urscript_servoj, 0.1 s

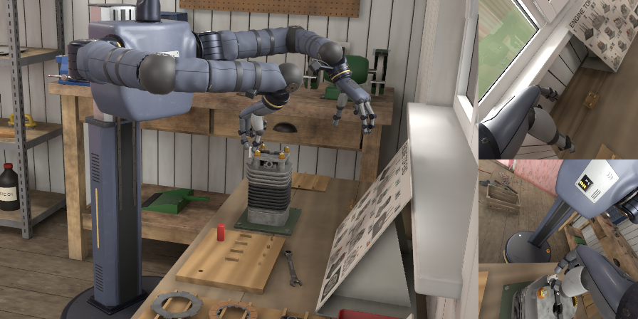R joints 92 12 -94 73 128 -99 -108, 455 -6 188, -1 1 -100, -99 14 1, 4, tips 17 33 124, 16 62 125, 6 43 74, -10 42 64, -22 38 59. L joints 105 70 -104 109 70 -59 44, 555 331 208, -1 0 -100, -100 4 1, 94, tips 15 8 124, 24 -101 125, 6 -101 125, -10 -41 66, -21 -39 60. Torso joints 639. Base. Camera 1395 -1182 608, -61 74 -29, 76 65 4
servoj([1.6052, 0.2042, -1.6339, 1.2821, 2.2422, -1.7361, -1.8852]) # right
rq_move(243) # right
set_thumb([0.017, 0.033, 0.124]) # right
set_index([0.016, 0.062, 0.125]) # right
set_middle([0.006, 0.043, 0.074]) # right
set_ring([-0.010, 0.042, 0.064]) # right
set_little([-0.022, 0.038, 0.059]) # right
servoj([1.8249, 1.2228, -1.8183, 1.9091, 1.2275, -1.0350, 0.7595]) # left
rq_move(6) # left
set_thumb([0.015, 0.008, 0.124]) # left
set_index([0.024, -0.101, 0.125]) # left
set_middle([0.006, -0.101, 0.125]) # left
set_ring([-0.010, -0.041, 0.066]) # left
set_little([-0.021, -0.039, 0.060]) # left
set_torso([0.639])
set_base([0.000, 0.000, 0.0000])

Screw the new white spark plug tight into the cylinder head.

servoj([1.6153, 0.1824, -1.6539, 1.2676, 2.2318, -1.7616, -1.9392]) # right
rq_move(239) # right
set_thumb([0.015, 0.032, 0.125]) # right
set_middle([0.006, 0.043, 0.073]) # right
set_ring([-0.010, 0.041, 0.065]) # right
set_little([-0.021, 0.038, 0.059]) # right
servoj([1.8228, 1.2210, -1.8193, 1.9080, 1.2263, -1.0332, 0.7611]) # left
set_thumb([0.015, 0.007, 0.124]) # left
set_little([-0.021, -0.039, 0.059]) # left
set_torso([0.640])
set_base([0.000, 0.000, 0.0002])
